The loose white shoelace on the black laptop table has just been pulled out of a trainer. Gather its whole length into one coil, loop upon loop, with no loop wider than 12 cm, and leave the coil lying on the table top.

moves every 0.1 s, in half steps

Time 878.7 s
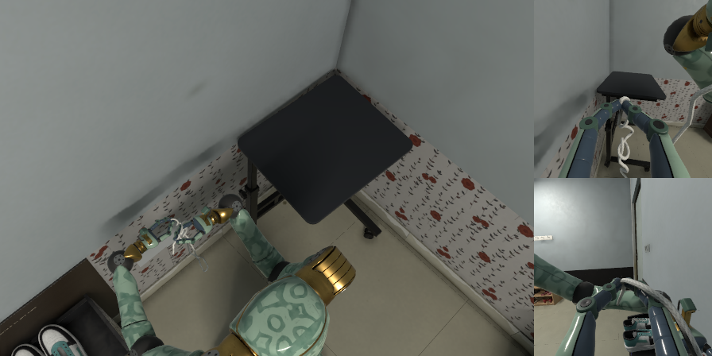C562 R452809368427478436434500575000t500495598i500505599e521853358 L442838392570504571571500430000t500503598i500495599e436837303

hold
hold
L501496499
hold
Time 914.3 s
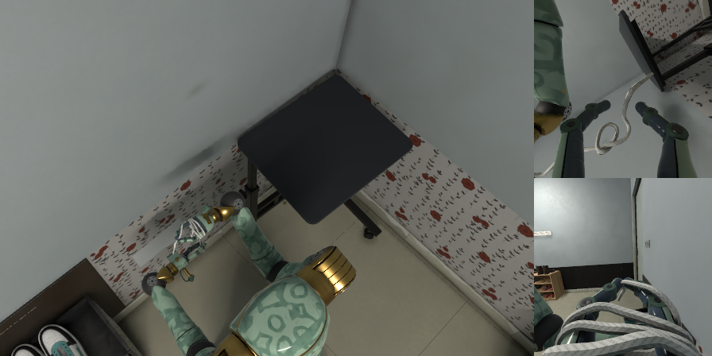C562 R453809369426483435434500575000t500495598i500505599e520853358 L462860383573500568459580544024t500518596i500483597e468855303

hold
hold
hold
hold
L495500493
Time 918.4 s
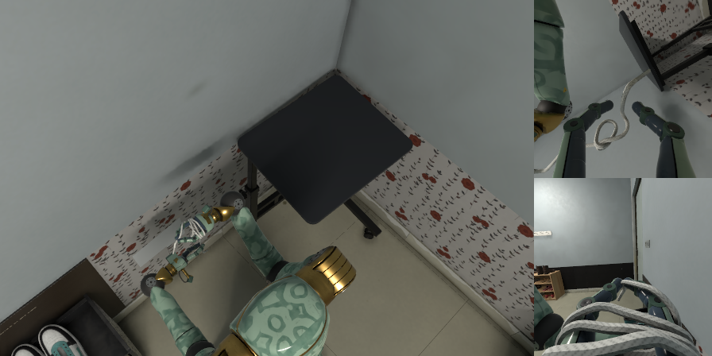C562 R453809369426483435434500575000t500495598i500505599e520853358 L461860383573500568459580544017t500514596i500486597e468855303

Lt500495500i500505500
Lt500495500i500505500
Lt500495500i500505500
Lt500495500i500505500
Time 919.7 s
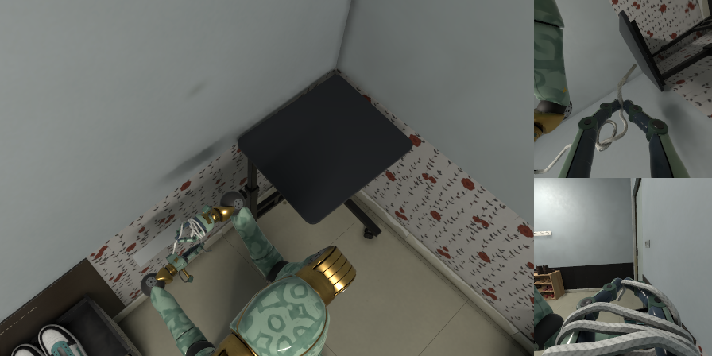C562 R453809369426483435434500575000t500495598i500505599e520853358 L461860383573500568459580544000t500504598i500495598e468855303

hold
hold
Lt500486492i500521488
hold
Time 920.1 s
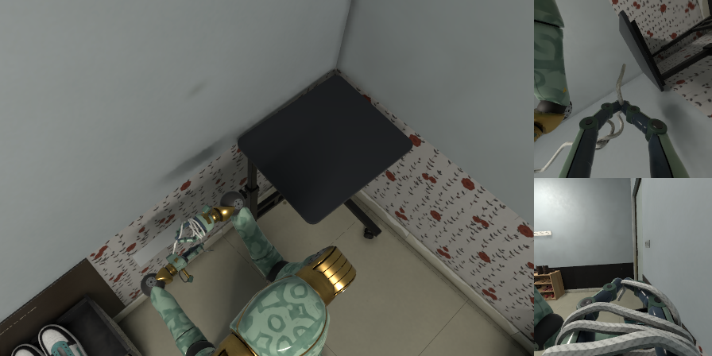C562 R453809369426483435434500575000t500495598i500505599e520853358 L461860383573500568459580544000t500501597i500496598e468855303

hold
hold
hold
hold
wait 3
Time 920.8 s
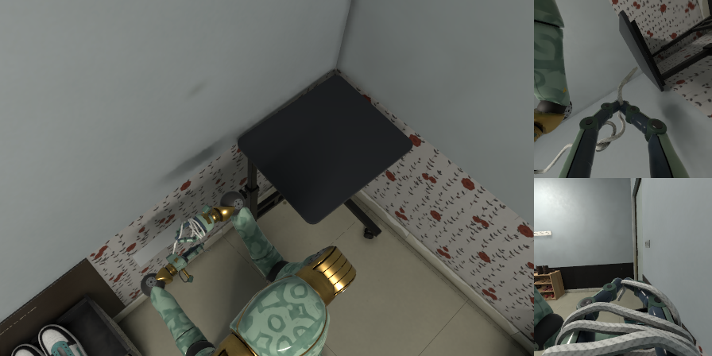C562 R453809369426483435434500575000t500495598i500505599e520853358 L461860383573500568459580544000t500501597i500496598e468855303

Le475498489
Le453494475
Le444490472
Le445484475
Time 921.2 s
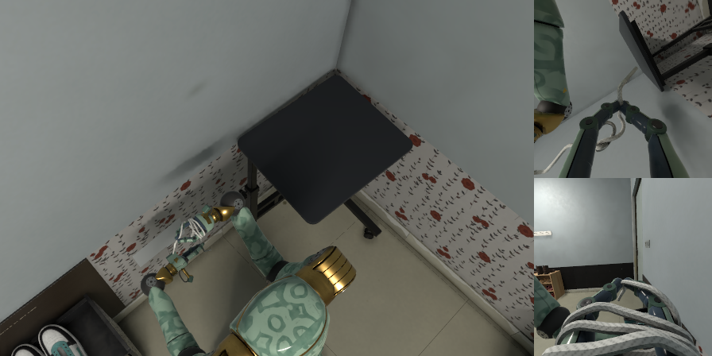C562 R453809369426483435434500575000t500495598i500505599e520853358 L461860383573500568459580544000t500501597i500496598e460854298

Le445480481
Le447478485
Le448476489
R500500500 L502498489491500495500e456478483
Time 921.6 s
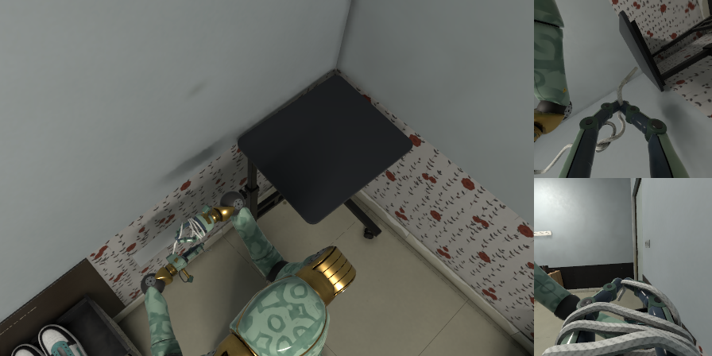C562 R453809369426483435434500575000t500495598i500505599e520853358 L461860383573500568459580544000t500501597i500496598e449849294

R499502501 L501496472475502489500
R497508503 L501492453456502477500
R496514507 L503490439438500467500
R494518510 L508486437430496459500e458466436
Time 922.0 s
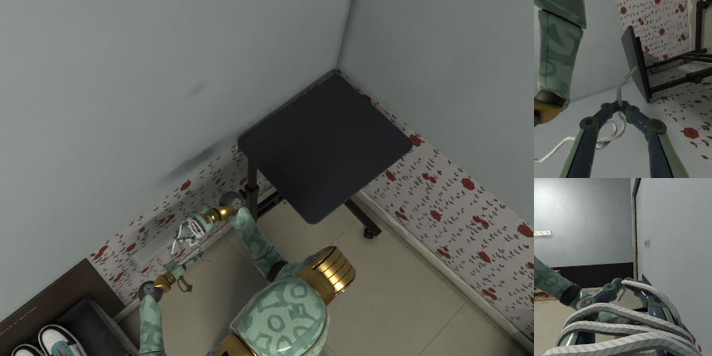C562 R452811370426483435434500575000t500495598i500505599e520853358 L461859374574509567473595516000t500501597i500496598e441845284

R491522510 L514484443424492454500
R491526510 L518480452422488449500
R492530512501502501500e494498498 L523478459425484449500
R491534513503502503500 L524474467426480448500
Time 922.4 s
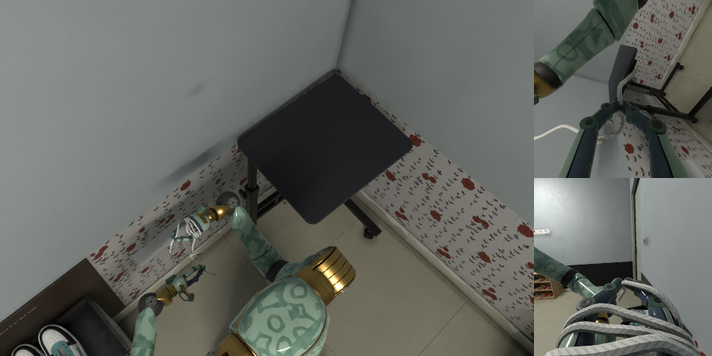C562 R450817372426483435434500575000t500495598i500505599e519853358 L464856363574520564510591460000t500501597i500496598e433836273

R489538512504502504500 L523470475426480445500e468456482
R492538512506500505500 L519470485427478443500e469456496
R494538510506500505500 L513470498429476445500
R495540509507502507500 L509470508429474445500
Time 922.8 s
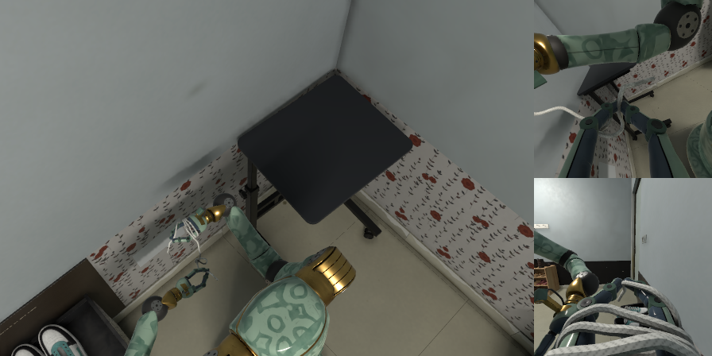C562 R447826375426483435435494576000t500495598i500505599e519852358 L468850359572526564549546426000t500501597i500495599e427827271

R498540509509504508500 L509470514429474445500
R501538508510504509500 L511472515431472445500
R503536505510502509500 L512474511431470445500e476458524
R503534503512502511500 L512474508431468445500
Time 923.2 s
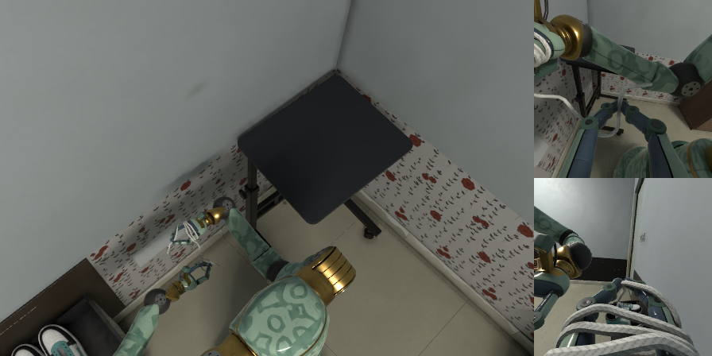C562 R447835377426483435437485576000t500495598i500505599e520853358 L470844362571530564570481432000t500500597i500495599e422819275

R504530501512502511500 L508474509433468443500
R506526500513502509500 L504474511434466442500
R507524498515504510500 L499474513434464442500
R507522495515504510500 L495478512436464443500
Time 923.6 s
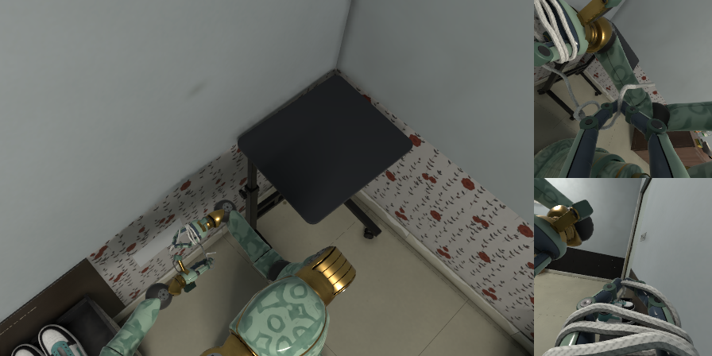C562 R447841377426483435441472575000t500495598i500505599e522853358 L470839365567533566562426474000t500500597i500495599e418809280

R507518495513502509500 L491486510436464443500
R505516497513502509500 L486492509437462441500e491458519
R505516497513502509500 L485496508438460443500e492460515
R507514495513502509500 L483496507440458444500i500522487e496472510
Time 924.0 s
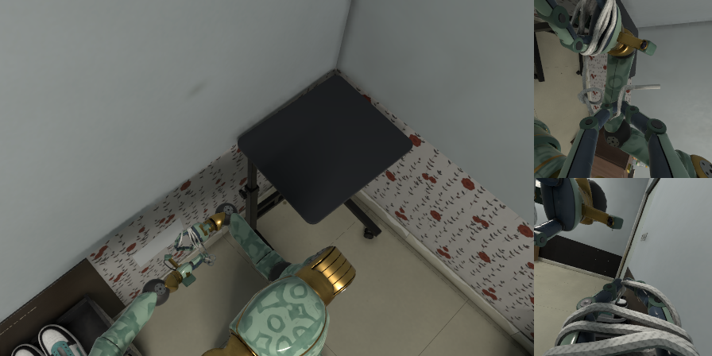C562 R448845376426485435444460573000t500495598i500505599e523854357 L466837367563537568524407528000t500500596i500495599e416800283

R507512495512502508500 L482494508440456444500e496472507
R507510495510502506500 L481494510443456444500
R505508497507502507500 L480500514446458444500
R504504498504502504500 L481506515458466454500
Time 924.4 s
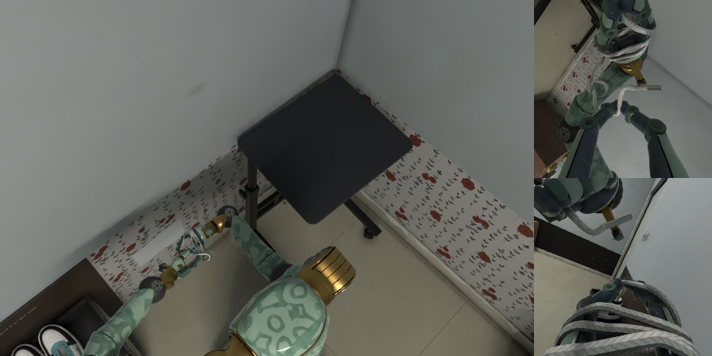C562 R449848375425486435448452570000t500495598i500505599e524855356 L462837369557541571472429564000t500500596i500495599e415794285

R503500497503500503500 L481512515471476469500
L489510509486488482500
L497504503495496493500
R503498500
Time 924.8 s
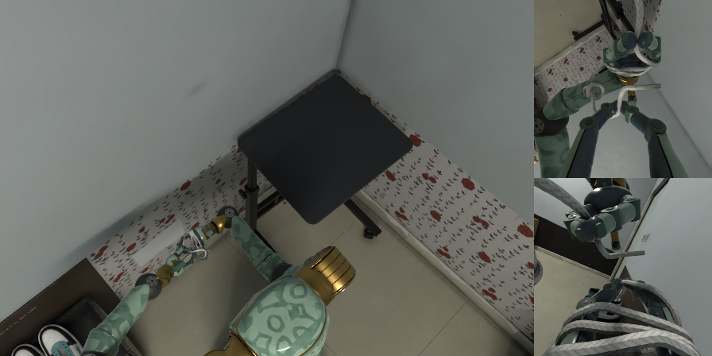C562 R449848375426486435448450570000t500495598i500505599e524855356 L458839372556542571454444569000t500500596i500495599e415795287

hold
hold
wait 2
L504498501
hold
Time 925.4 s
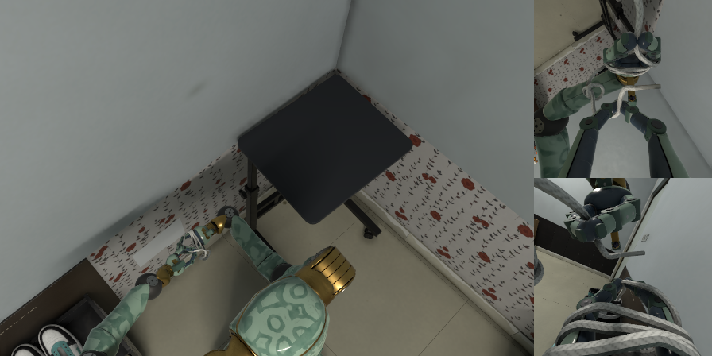C562 R449848375426486435448450570000t500495598i500505599e524855356 L459839372556542571454444569000t500500596i500495599e415795287

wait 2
Rt500511494i500483491
Rt500494499i500503498 L500500500500500497500
Rt500475499i500524499 L497500500501502496500
Rt500470498i500530498
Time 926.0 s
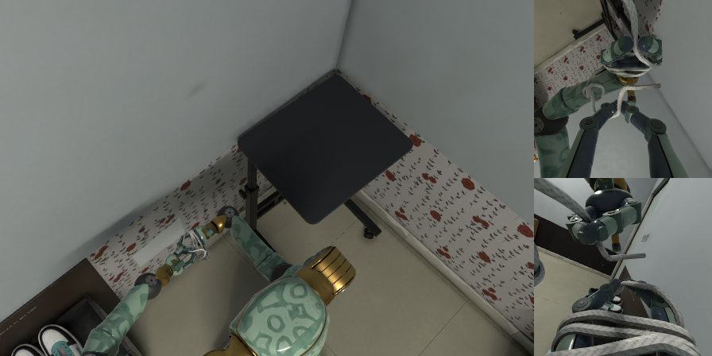C562 R449848375426486435448450570009t500489598i500508598e524855356 L458839372557541571454444569000t500500596i500495599e415796286

Rt500470497i500533497 L500500500500500497500
Rt500479495i500526495 L499500501500500497500
Rt500486496i500518495 L499498501501500496500
Rt500491497i500512496 L500500500
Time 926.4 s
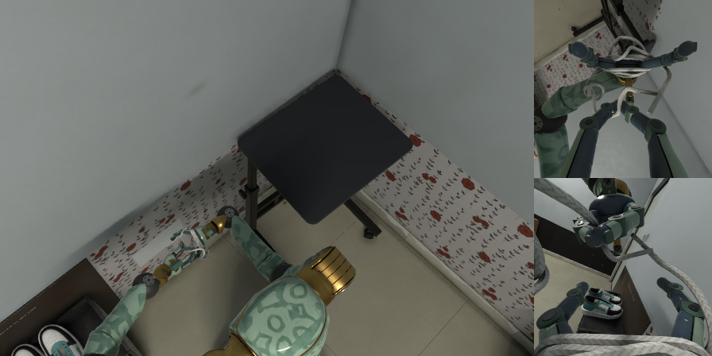C562 R449848375426486435448450570071t500459594i500541595e524855356 L457839372558539571452446569000t500500596i500495599e415798286

Rt500496499i500506498 L500500500501502499500
Rt500499500i500502499 L499500501501502499500
Rt500502501i500499501 L499500501501500496500
Rt500509502i500490503 L500498500501500496500
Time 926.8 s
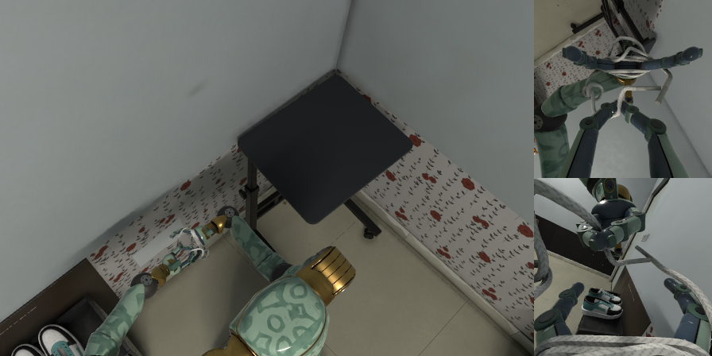C562 R449848375426486435448450570077t500457594i500544594e524855356 L457839373560538571452446569000t500500596i500495599e416800285

Rt500514502i500481503 L499500499500502497500
Rt500517501i500475501 L497500500500502497500
Le503516497
Rt500508500i500487499 L500498500501500499500
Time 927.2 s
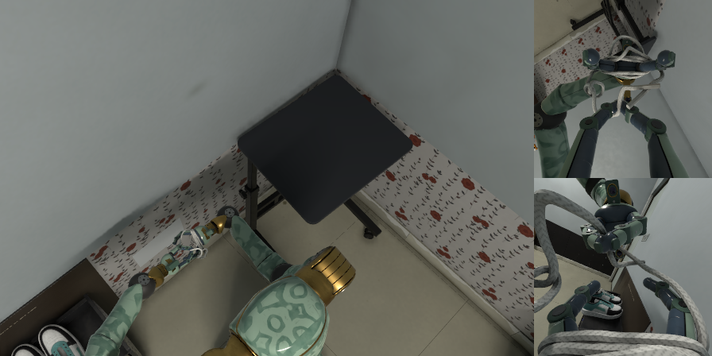C562 R449848375426486435448450570038t500474596i500522596e524854356 L456840373561536570451447569000t500500596i500495599e416802284

Rt500504500i500496499 L499500501501500496500
hold
Rt500502500i500502500
Rt500505499i500498500 L503498500500502500500
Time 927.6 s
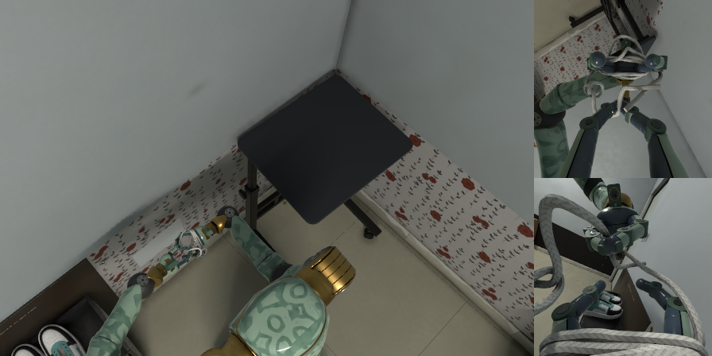C562 R449848375426486435448450570029t500478596i500518596e524854356 L455840373562535571450448569000t500500596i500495599e416804284

Rt500504500i500499501
hold
hold
Rt500501500
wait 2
Rt500505499i500494498
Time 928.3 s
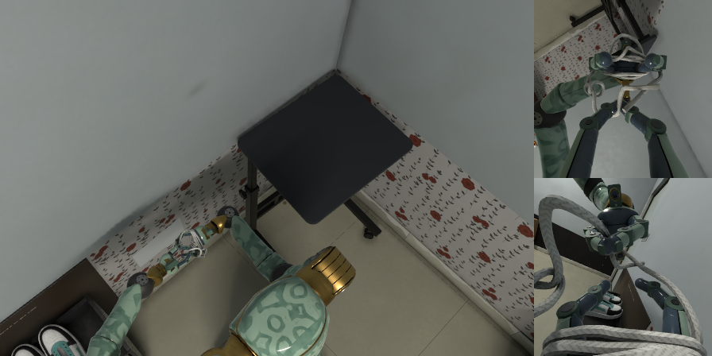C562 R449848375426486435448450570023t500483596i500517596e524854356 L455840373562535570451448570000t500500596i500495599e416804284

Rt500509498i500487496
Rt500511496i500484494
Rt500508497i500488496
Rt500504500i500496500
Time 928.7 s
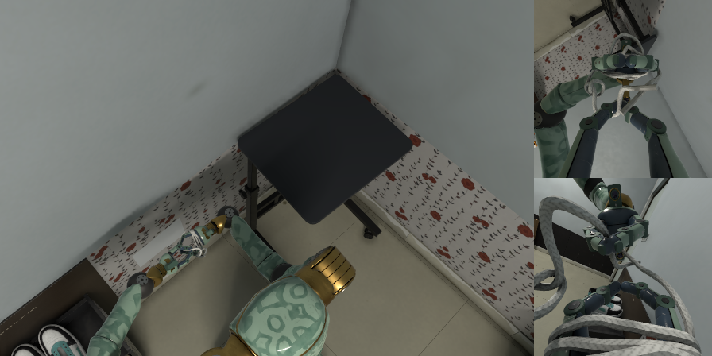C562 R449848375426486435448450570000t500493593i500503593e524854356 L455840373562535570451448570000t500500596i500495599e416804284

Rt500500502i500502503
Rt500499502i500504503
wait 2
Rt500499501i500502501 L497498497502502494500
Rt500495501i500506501 L490496496504504490500
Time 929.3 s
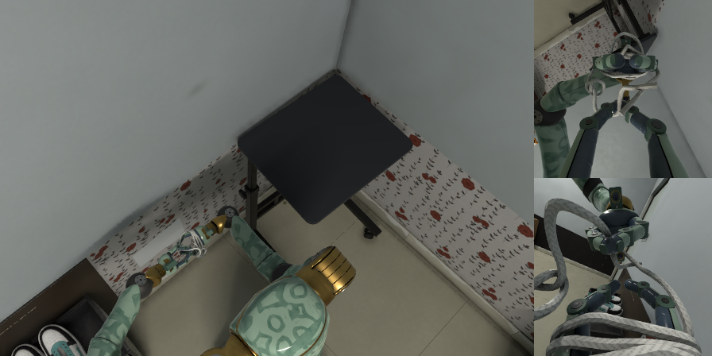C562 R449848375426486435448450570004t500492595i500507595e524854356 L455840373564532570450449570000t500500596i500495599e416805284

Rt500490502i500511502 L487498497503506487500e507530493
Rt500489501i500512501 L490500496505506488500e510536495
Rt500491501i500510501 L490500496506504490500
Rt500494500i500508500 L488500495505504491500
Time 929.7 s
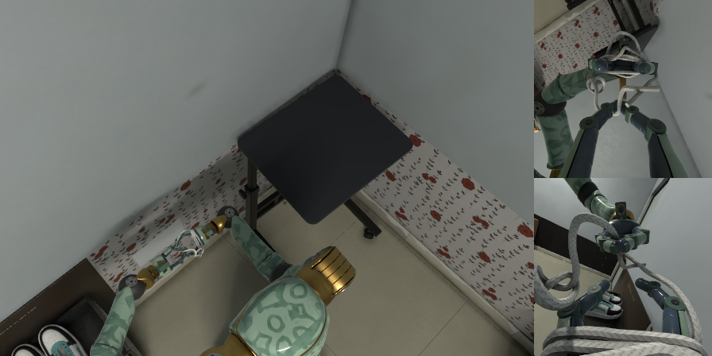C562 R449848375426486435448450570027t500481597i500518597e524854356 L452840372569524568448450570000t500500596i500495599e418811282

L488502495505504494500
Rt500497499i500504500 L490502496504504496500e507520501
Rt500499499i500502500 L496500499503502497500
Rt500504499i500495499 L500500500
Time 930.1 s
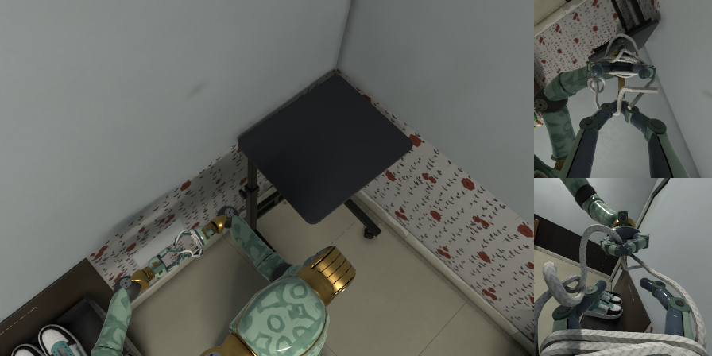C562 R449848375426486435448450570032t500479596i500522597e524854356 L449840371571520567448450569000t500500596i500495599e419815281

Rt500509498i500488497
Rt500513497i500482495
Rt500511497i500485495
Rt500506499i500492498
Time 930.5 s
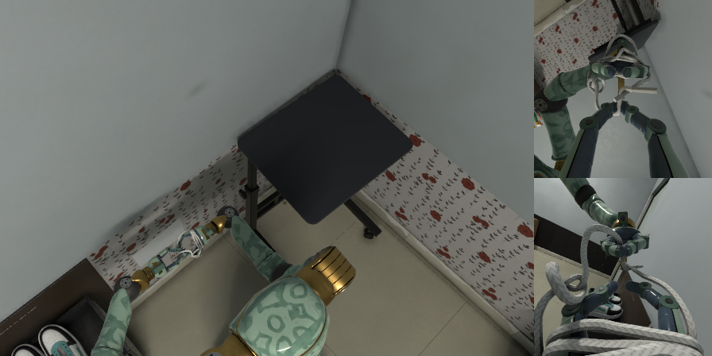C562 R449848375426486435448450570003t500492593i500505592e524854356 L449840371571520567448450569000t500500596i500495599e419815281

Ri500498501
Rt500501501
Rt500500501i500502502 L500502500500502500500
Rt500499502i500502502 L497508503501502499500
Ri500503502 L496512507503502497500
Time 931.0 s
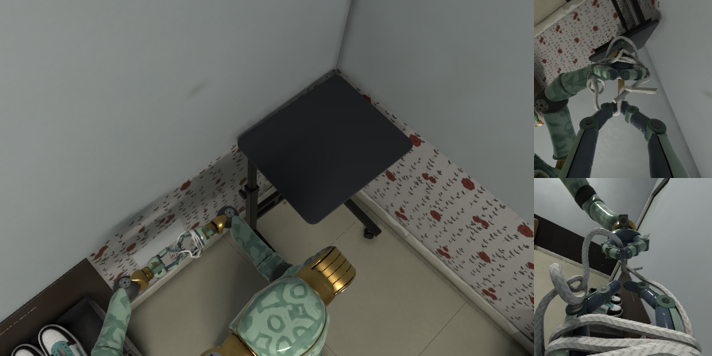C562 R449848375426486435448450570003t500492594i500506594e524854356 L449841372572519567448450570000t500500596i500495599e420816282

L496514507501502496500e511526512
L496514504503502497500e512528511
L495516503503502497500e509524511
L495514503503502497500e509520514
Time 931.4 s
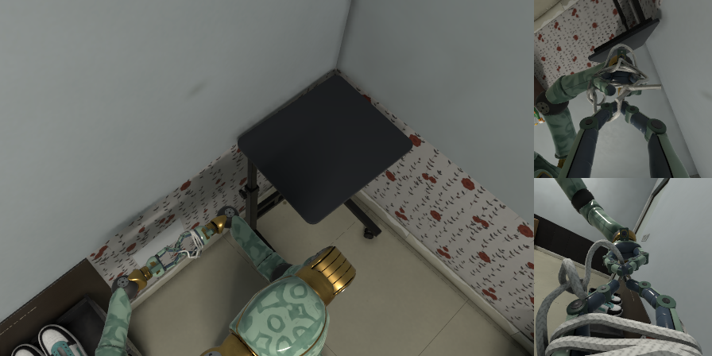C562 R449848375426486435448450570006t500492595i500508596e524854356 L447845373573516566448450570000t500500596i500495599e422821284

Ri500501501 L496514504503502497500e509520514
L497510503501502499500e508514512
Lt500489494i500521488
Lt500488494i500522487
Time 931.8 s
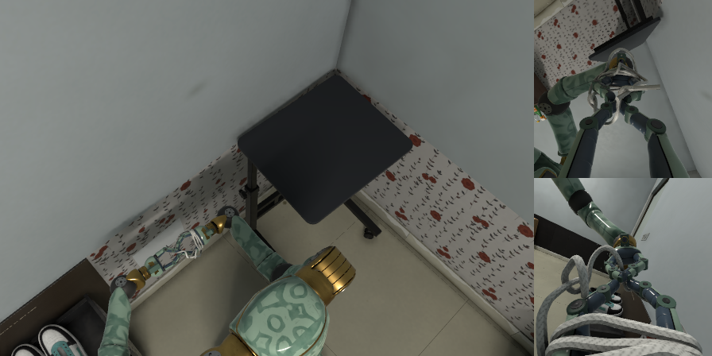C562 R449849375425486435448451570008t500491596i500509597e524854356 L446846374575514565449450570000t500499596i500495599e423823285

R503496497 Lt500489494
Rt500501500
L504500501
Rt500498501i500502500 L504500501499498501500
Rt500491501i500508500 L503498500496496504500
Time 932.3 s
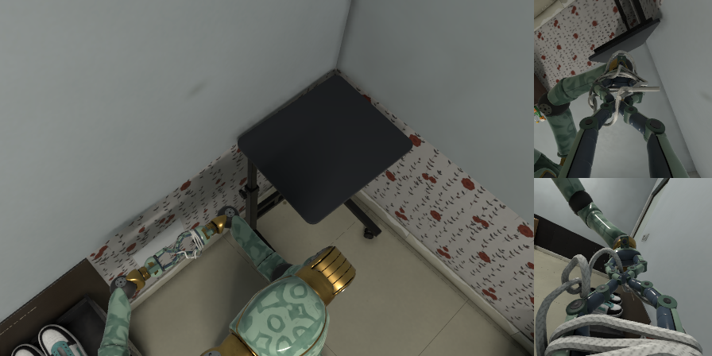C562 R449849375425486435448451570010t500490596i500510597e524854356 L446847374574514565448450570000t500499596i500495599e423823285

Rt500486500i500514500
Rt500486500i500514500 L503496500t500491495i500521488
Rt500489499i500512499 Lt500494497i500516492
R503498500t500492499i500509499 Lt500495498i500514493
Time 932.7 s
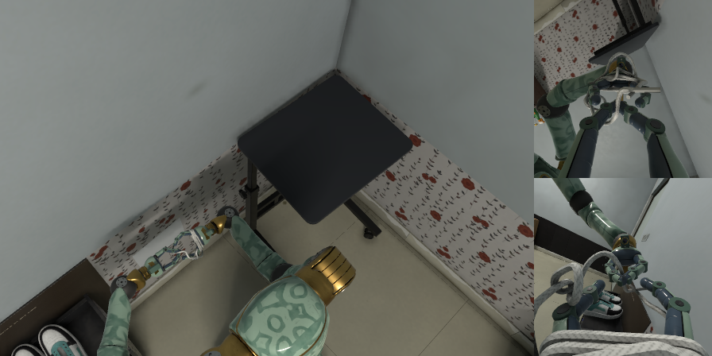C562 R449848375426486435448450570037t500475597i500524597e524854356 L446847374573516566448451570000t500499596i500495599e423822285

hold
hold
Rt500502500i500497500
R504498501t500508500i500488499
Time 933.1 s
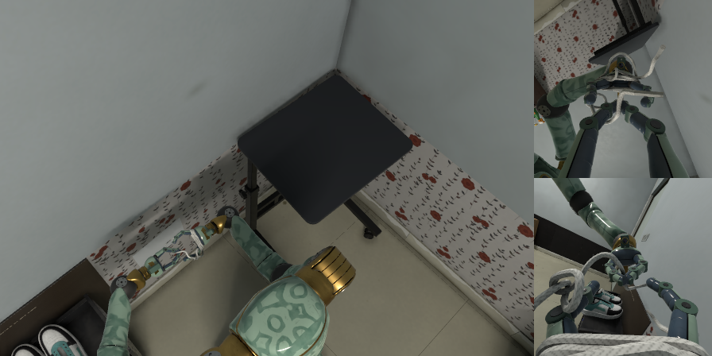C562 R449848375426486435448450570046t500472596i500528596e524854356 L446847374573516566448451570000t500500597i500495599e423822285

Rt500513499i500481497
R503498500t500512498i500483496
Rt500509498i500490498
Rt500505499i500496500
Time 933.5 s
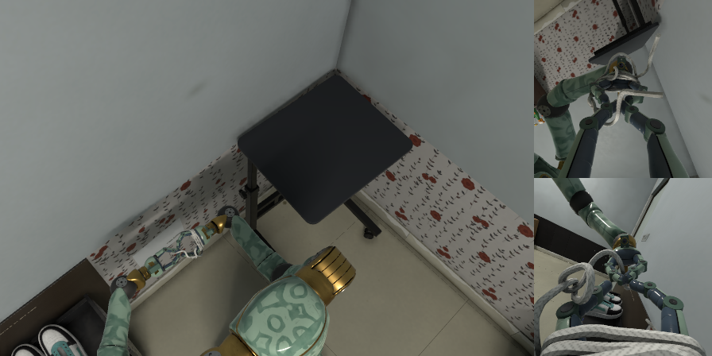C562 R449848375426486435448450570015t500485594i500511594e524854356 L446847374573516566448451570000t500500597i500495599e423822285

Rt500502501i500500502
Rt500500501 L503502500496496507500
Rt500499501i500501501 L501506501488490516500
Rt500500501 L499508504483484522500
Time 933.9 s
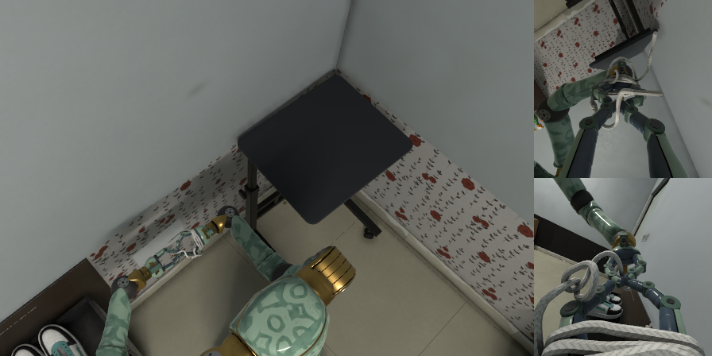C562 R449848375426486435448450570014t500487595i500511595e524854356 L446848374570523568448451570000t500500597i500495599e422821284

L498508506482482524500
Rt500500501i500500501 L498510506482484524500
L499514507483484522500
L499512510488488519500
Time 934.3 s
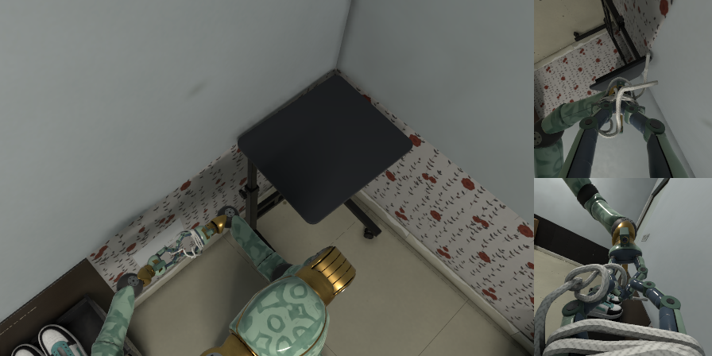C562 R449848375426486435448450570014t500487596i500512596e524854356 L445851375555544571448451570000t500500597i500495599e418813284

Rt500501500 L505510512
Ri500499500 L512508513500500500500
L514508515501502496500
L512504511503502497500
